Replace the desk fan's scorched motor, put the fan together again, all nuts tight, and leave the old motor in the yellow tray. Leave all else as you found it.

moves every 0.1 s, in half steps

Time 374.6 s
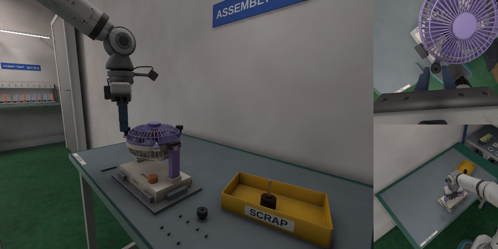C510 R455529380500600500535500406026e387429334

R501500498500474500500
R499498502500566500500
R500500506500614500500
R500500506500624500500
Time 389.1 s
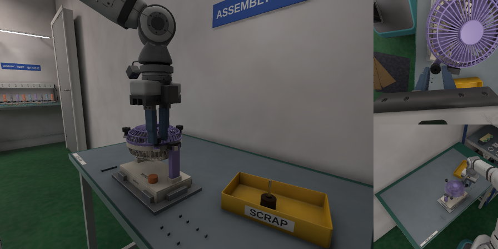C510 R484528351500600500554500584026e402433331

R496500498498566499500
R497500497498614499500
R495498496500624500500
R494500498500624500500
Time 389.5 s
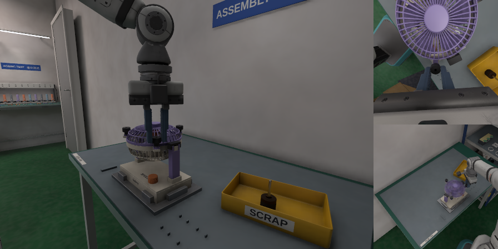C510 R483528350500600500598500520021e401433330

R494500500498624499500
R496500500498624499500
R495500502500608500506
R500500500500524500500
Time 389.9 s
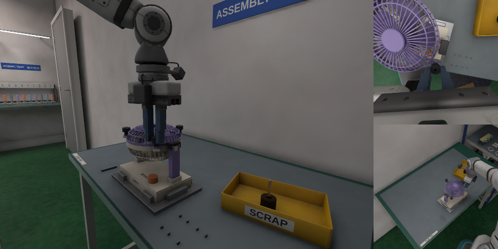C510 R482528351500600500584500445024e400432330

R503500499500434500500
R504498500500386500500
R504498500500376500500
R506500500502376501500
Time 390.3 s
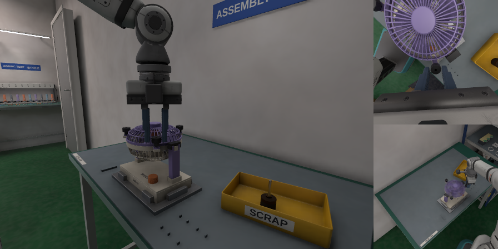C510 R483528350500600500598500521026e401433330

R506502502502376501500
R504500502500376500500
R503498503500392500484
R500500500500474500500
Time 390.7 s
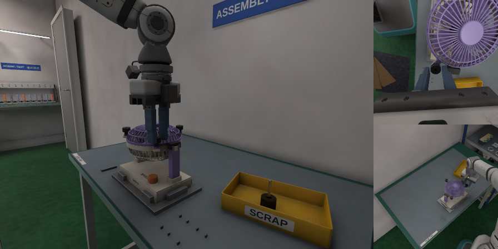C510 R484528351500600500554500584022e402433331

R499502497500566500500
R495500496500614500500
R494500498500624500500
R494500498498626499500
